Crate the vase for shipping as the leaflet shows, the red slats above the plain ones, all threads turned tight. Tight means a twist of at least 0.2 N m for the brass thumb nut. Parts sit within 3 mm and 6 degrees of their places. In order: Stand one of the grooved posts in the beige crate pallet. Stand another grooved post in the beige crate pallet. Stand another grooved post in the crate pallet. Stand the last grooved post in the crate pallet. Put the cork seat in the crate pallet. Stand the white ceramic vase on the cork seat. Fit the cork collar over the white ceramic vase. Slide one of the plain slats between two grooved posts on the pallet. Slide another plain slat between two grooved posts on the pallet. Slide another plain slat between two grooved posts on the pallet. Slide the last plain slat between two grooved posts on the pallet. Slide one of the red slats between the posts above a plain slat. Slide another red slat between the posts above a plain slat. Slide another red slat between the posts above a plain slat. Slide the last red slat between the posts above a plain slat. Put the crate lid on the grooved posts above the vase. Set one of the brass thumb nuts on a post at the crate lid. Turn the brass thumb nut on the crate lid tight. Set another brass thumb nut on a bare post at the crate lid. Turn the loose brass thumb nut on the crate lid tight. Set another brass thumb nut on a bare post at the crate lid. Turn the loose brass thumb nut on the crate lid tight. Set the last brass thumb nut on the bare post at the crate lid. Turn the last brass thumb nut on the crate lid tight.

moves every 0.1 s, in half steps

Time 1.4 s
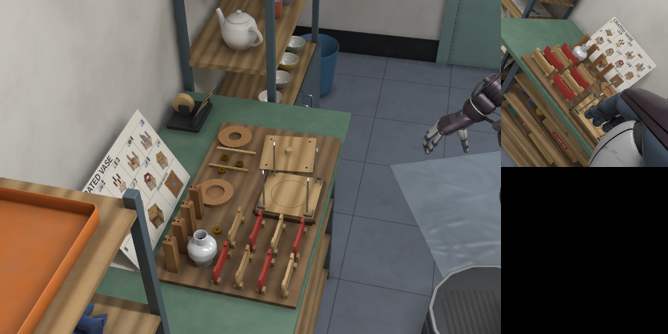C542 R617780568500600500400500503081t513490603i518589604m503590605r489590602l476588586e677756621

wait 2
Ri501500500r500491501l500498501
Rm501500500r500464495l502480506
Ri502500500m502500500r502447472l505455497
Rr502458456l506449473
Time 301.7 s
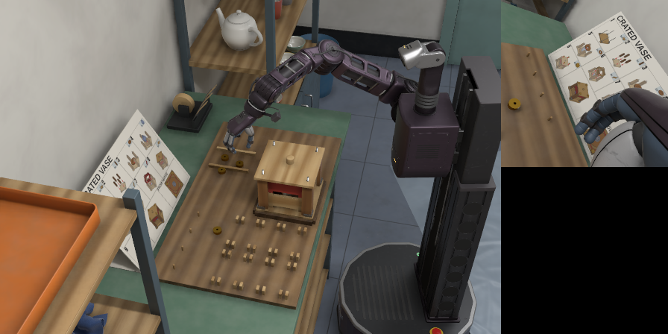C542 R478810613501600500406501465033t513516604i520563605m506563605r492534555l482533550e548772671

B519494508
hold
hold
hold
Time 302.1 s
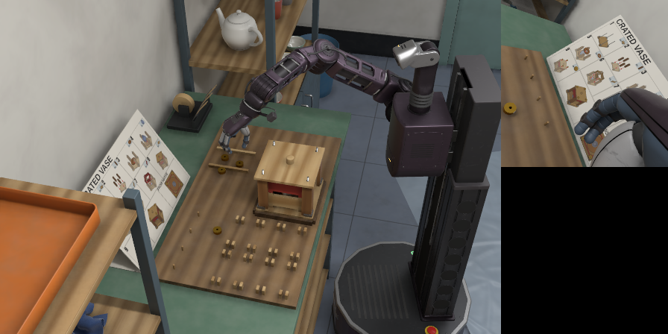C542 R477809612500600500407500464033t513516604i520563605m506563605r492534555l482533550e542771672

hold
hold
hold
hold
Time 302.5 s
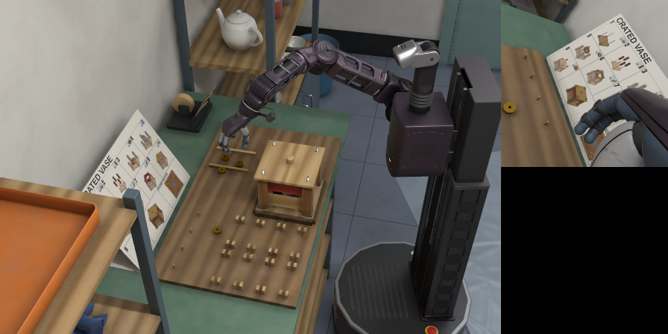C542 R476810612500600500407501464033t513516604i520563605m506563605r492534555l482533550e542772671

R504512512500506500500t500499500i500501500m500501500
R502528530500514500500
R501546550500522500500
R502560565500528500500
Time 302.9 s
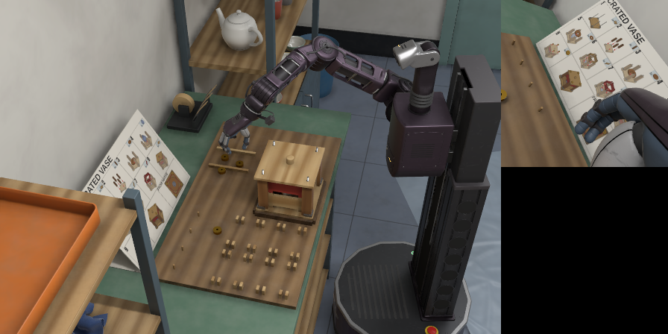C542 R476817620500600500403500475035t513516604i520563605m506563605r492534555l482533550e542772676

R502572579500534500500
R502580587500538500500e506502547
R502584589500540500500e506504540
R502584589501540502500e498522543
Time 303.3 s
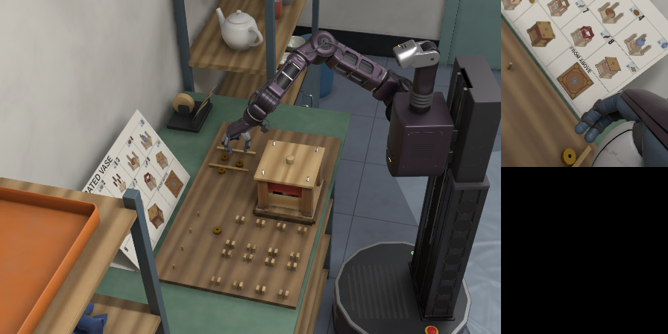C542 R476834638500600500400500502035t513516604i520563605m506564605r492534555l482533550e543773687

R501578585501538502500e492536545
R501572575500534500500e489544544
R501558558500526500500e490542534
R502544538502518499500e492534523
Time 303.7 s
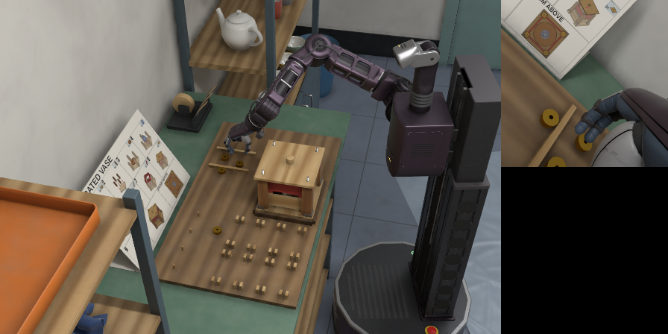C542 R476848652500600499403500524035t513516604i520563605m506564605r492534555l482533550e542781696

R504534519502510499500
R502526506
R502516499
R500504497501500502500
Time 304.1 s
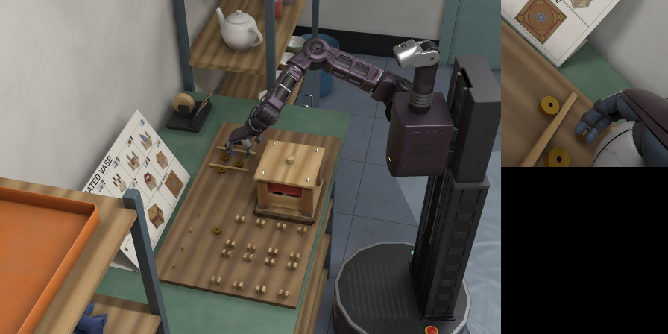C542 R476853654500600500404500527035t513516604i520563605m506564605r492534555l482533550e541785697

hold
hold
R502512499
R500526497
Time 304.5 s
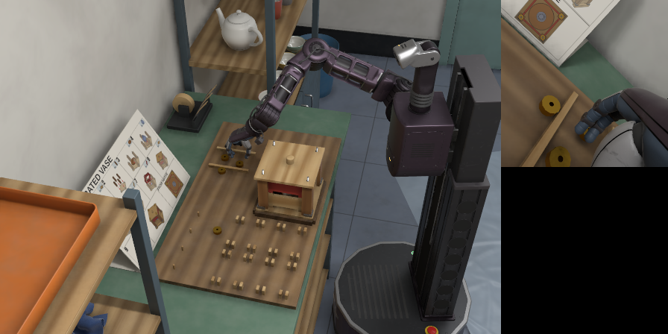C542 R476855654500600500404500527035t513516604i520563605m506564605r492534555l482533550e540785697

R500534497
R502534499e492534506
R502530499e493534507
R502524499
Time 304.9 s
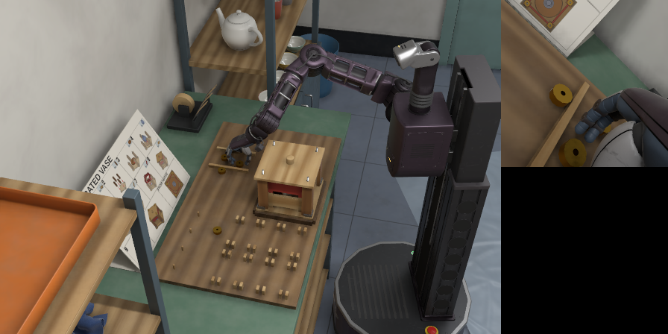C542 R476861654500600500404500527035t513516604i520563605m506564605r492534555l482533550e539791697

R502512499
R503504498
hold
Rt500505500i500495500m500495500
Rt500511500i500489500m500489500
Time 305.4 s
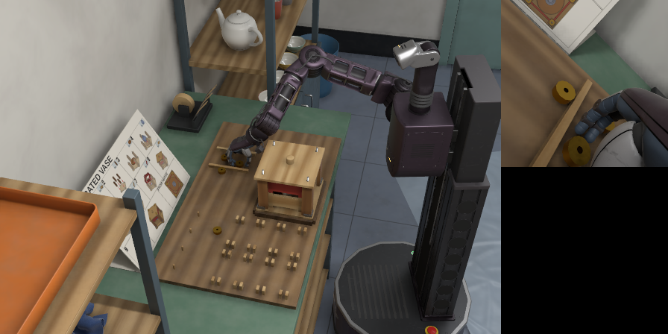C542 R476863654500600500404500527033t513517604i520562605m506562605r492534555l482533550e538792697

Rt500506501i500494501m500494501
Rt500504500i499499500m500499500r500500499l500500499
Rt501508497i499498498m499498498r500500498l500500498
Rt501513496i499495498m499495497l501500498
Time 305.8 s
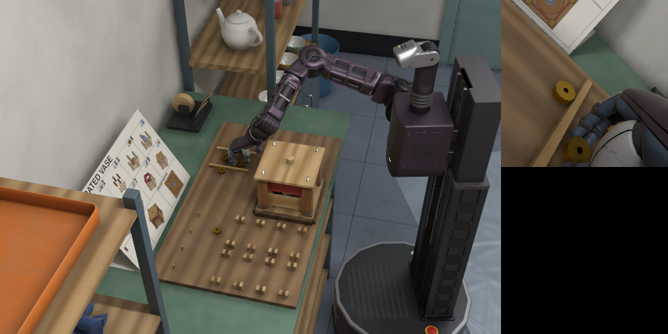C542 R476863654500600500404500527021t513523604i520557605m505557605r492534554l482533549e538792697

Rr500500498l501500498
Rt500511497i499493499m500493498r500500498l501500498
Rr500500498l500500498
Rt500512497r500500498l500500498
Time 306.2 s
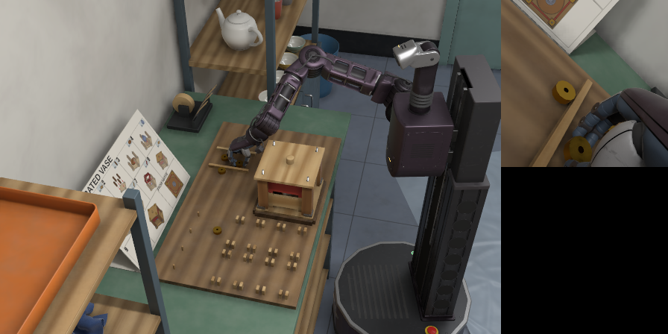C542 R476863654500600500404500527019t513524604i520556605m505556605r492534552l483533547e538793697

Rr500500498l500500498
hold
R500490497r500500498l500501498
R500476497
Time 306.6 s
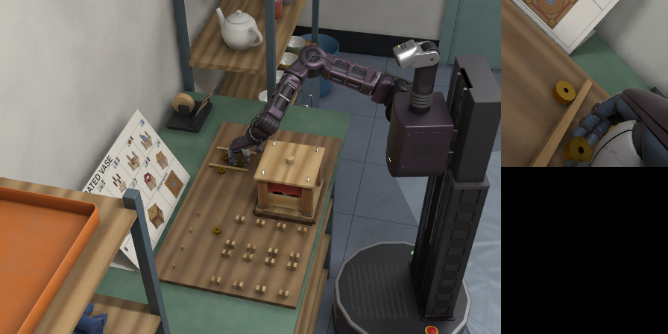C542 R476862654500600500404500527019t512524604i520556605m505556605r492534550l482533544e538792697

R502458499
R503444498r500501498l500501499
R503426498
R502410499e517456503
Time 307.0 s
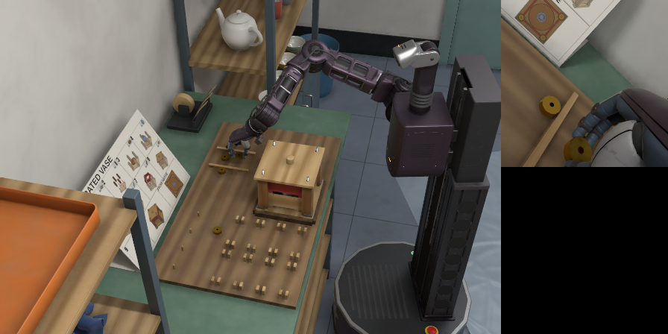C542 R476851654500600500404500527019t512524604i520556605m505556605r492535548l482535543e541787699

R502406499e519452499
R502412499r499501500e518458497
R503430498
R502448499
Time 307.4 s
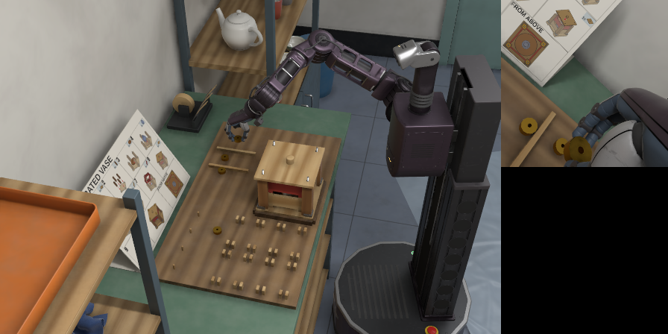C542 R476834654500600500404500527019t512524604i520556605m505556605r491536547l482535543e544779698

R500470497
hold
hold
hold
hold
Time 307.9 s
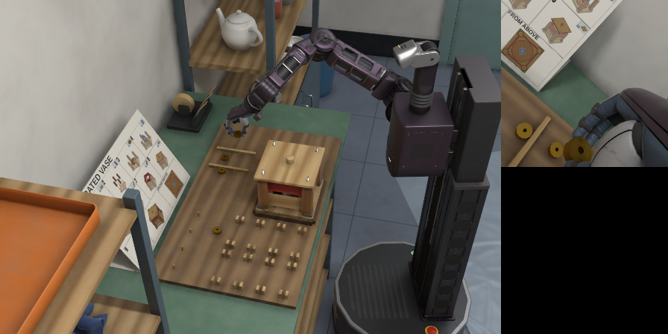C542 R476830654500600500404500527019t512524604i520556605m505556605r491536547l482535543e545777698

R508480497500496500500
R514464492500486500500
R531456485500468500500
R546458478498450501500
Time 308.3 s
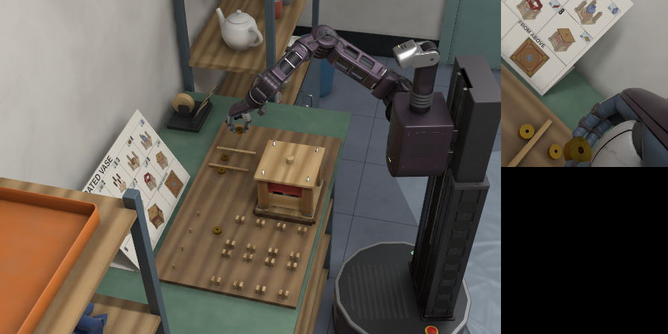C542 R479825653500600500401500516019t512524604i520556605m505556605r491536547l482535543e547775701

R561462472498432501500e531494551
R570468468498420501500e531502554
R575472464498414501500e524514552
R576478462497412500500e515522543
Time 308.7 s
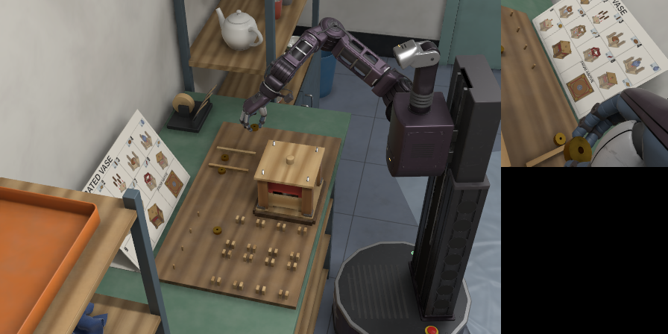C542 R492818647499600499407499463019t512524604i520556605m505556605r491536547l482535543e553776712

R574482463499412498500
R576482462499412498500
R577484463499412498500
R577486463496412498500
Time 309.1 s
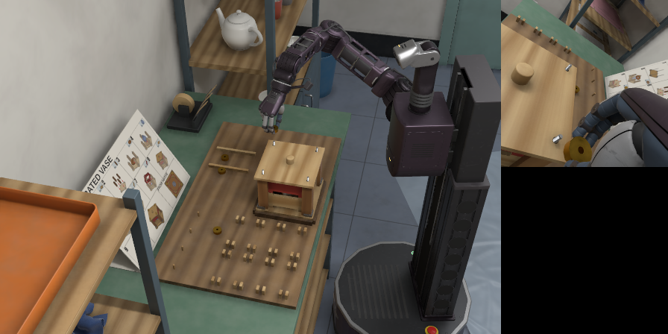C542 R508814639500600498446498416019t512524604i520556605m505556605r491536547l482535543e553781716

R576488462498410497500e478528489
R576488462498410497500e473520475
R577486460498410497500
R576486462498414497500
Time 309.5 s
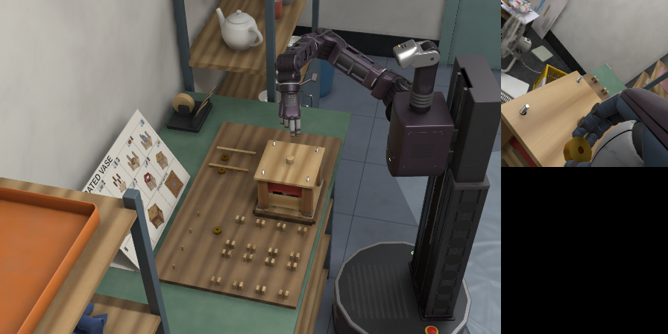C542 R523811632502600497506497400019t512524604i520556605m505556605r491536547l482535543e548786712

R568488464500420497500t499512496r500501499e473496451
R559492469500430497500e483478451
R549496476500444497500e490478461
R536502482500460497500e489490471
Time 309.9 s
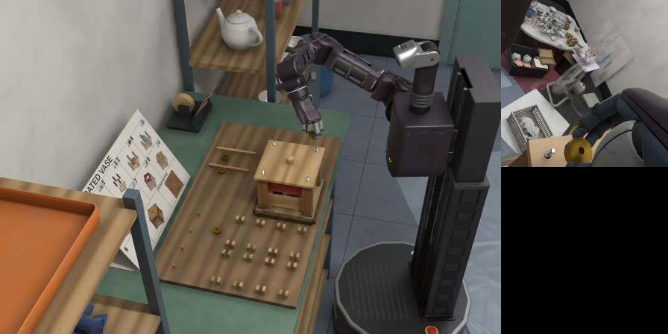C542 R535810626504600499553497415019t511524604i520556605m505557605r491536547l482535543e544784703

R522512489502478499500
R510520493500492500500
R503514498
Rt502512497
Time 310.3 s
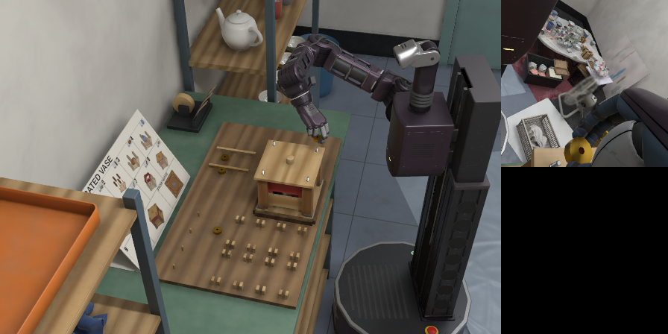C542 R538813625505600499561496421019t511524604i520555605m505557605r491536547l482535543e542785701

R502500499
hold
hold
hold
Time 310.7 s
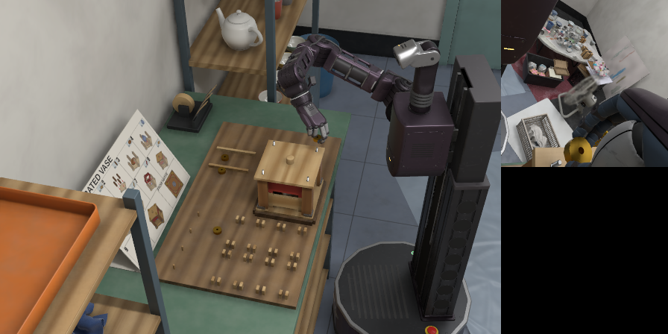C542 R538813625505600499561496421019t511524604i520555605m505557605r491536547l482535543e542785701

R502512496499500498500
R502524496
R500530497499498498500
R500528497
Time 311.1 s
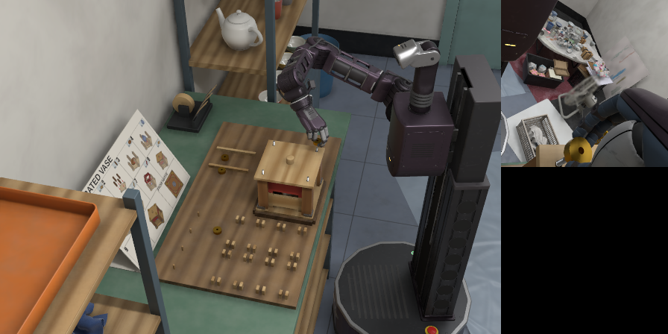C542 R538817625506600498562495421019t511524604i520555605m505557605r491536547l482535543e542788702

R503522498
R503518498
R502516499
R500516497
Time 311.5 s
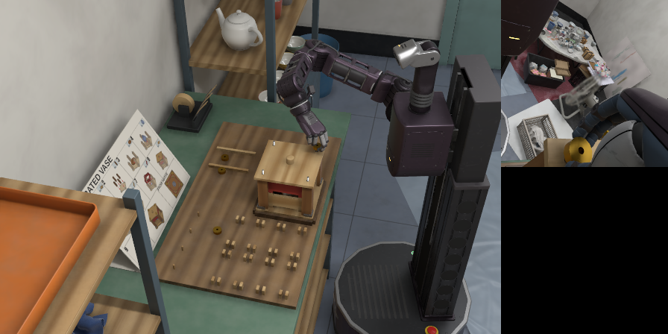C542 R538821625506600498562495422019t511524604i520555605m505556605r491536547l482535543e541790703

R502510496
hold
hold
R502502496503546505500e526470530
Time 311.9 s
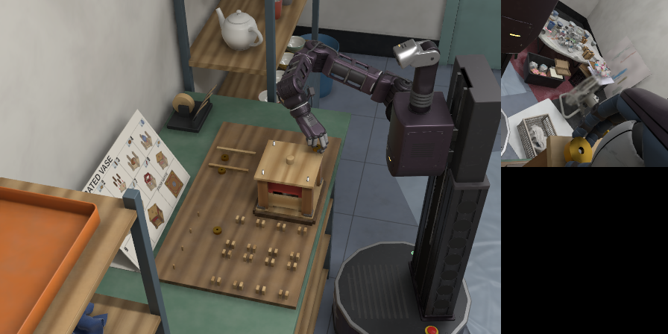C542 R538822625506600498562495422019t512524604i520555605m505556605r491536547l482535543e541791703

R503502493507592510500
R504500495507614510500
R503500493502614503500t501512497m500495499e568408531
R501500494498610501500
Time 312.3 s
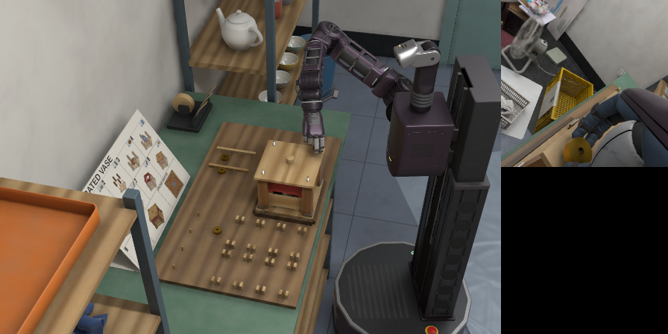C542 R538822624500600501495501400019t511523604i520554605m505556604r491536547l482535543e553776711

R502500496498606501500e579382474
R502500496500604500500e583378441
R502502496500604500500
R500502497500606500500t504513496i500497499e543430418
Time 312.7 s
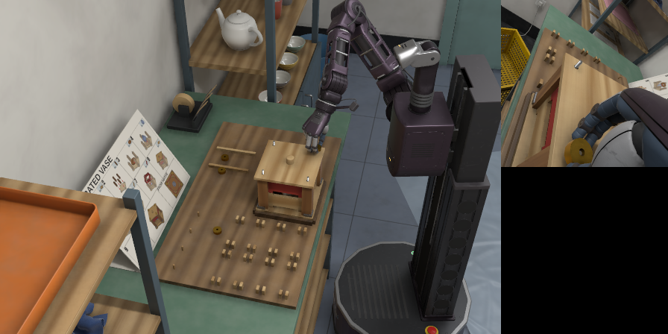C542 R538822624501600500429501430019t510523604i520554605m505556605r491536547l482535543e568752701

R499500496500610500500e513458415
R499500496500614500500e501470404
R499500496501616502500e494480397
R501502494503616500500
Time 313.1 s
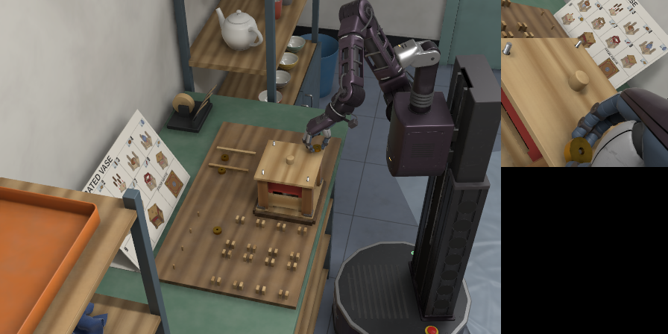C542 R538822624500600499400500502019t511524604i520555605m505556605r491536547l482535543e570745683

R499502496502616499500e516484384
R499500496502594499500t502506499i499498500m500497499
R501500494503558500500t500500501i500501500m500500501
R502502496502520499500t500498500i500502500m500502500
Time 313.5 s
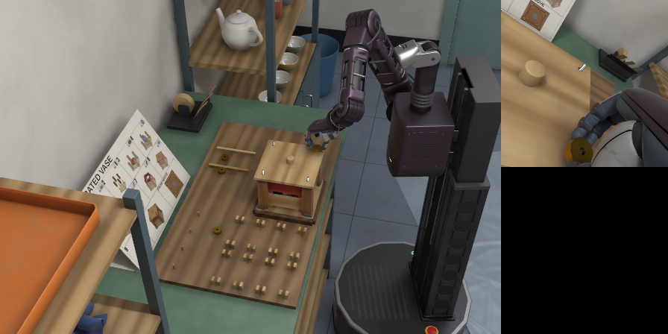C542 R538822624500600500421500562021t511523604i520556605m505558606r491536547l482535543e572743665

R503502498500496497500t500496500i500504500m500504500
R502500499500464497500t500496499i500504500
R502500499500426500500
R503500500500400500500t501497500i500502500r500498503l500499503
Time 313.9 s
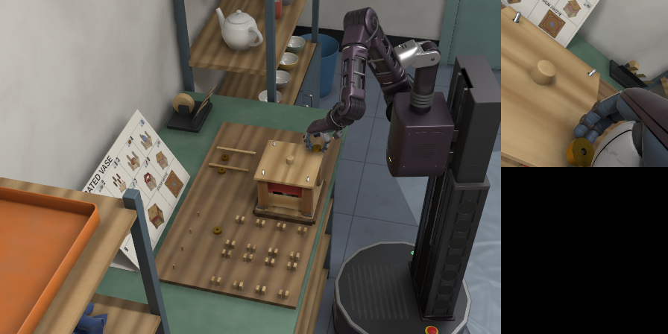C542 R538822624501600500409500541029t511519604i520560605m505561606r491536547l482535543e571744671

R503500500500390500500r500499503e460538621
R500500500499390498500t501498501i500502501r500498506l500498505
R500500500499392498500r500500503l500500503
R500500500500390500500i500501500r500500502l500500502e471570608
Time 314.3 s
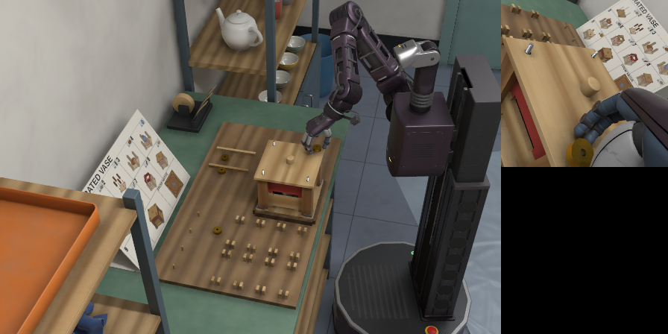C542 R538823624501600501407501464033t512517604i520562606m505562606r491534552l482533548e563754696

R502500499498390501500r500500502l501500501
R500500500497392500500l501500501
R499500498499394498500r500500502l500500501
R499500498499394498500l500500501
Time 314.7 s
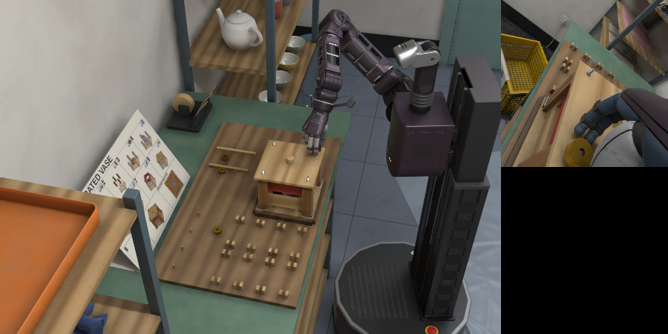C542 R538822624500600501459501409033t512516605i520562605m505562606r492534554l482533549e556771711

R499500498499392498500r500500501
R499502498499390498500r500499501e443580479
R500502497500388497500e448554454
R502500496499404498500t501511500i500489500m500494500
